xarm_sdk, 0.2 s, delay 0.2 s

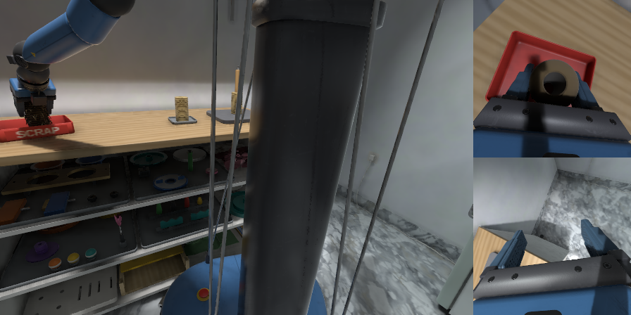R 488 -485 1039, 52 -35 -78, -70 -70 -16, 94. L 432 651 838, 54 41 -73, 61 -79 0, 60. Base. Camera -455 203 996, 89 -25 -37, -25 -97 4
right.set_servo_cartesian([487.8, -484.8, 1039.2, -168.5, -37.4, -52.3])
right.set_gripper_position(850)
left.set_servo_cartesian([432.0, 651.5, 838.3, 179.8, -42.9, 37.5])
left.set_gripper_position(544)
base.move(0.0, 0.0, 0.0)

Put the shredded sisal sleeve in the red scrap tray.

right.set_servo_cartesian([487.9, -484.9, 1039.0, -168.5, -37.4, -52.3])
left.set_servo_cartesian([432.0, 651.4, 827.0, 179.8, -42.8, 37.5])
left.set_gripper_position(850)
base.move(-0.1, 0.0, 0.0)
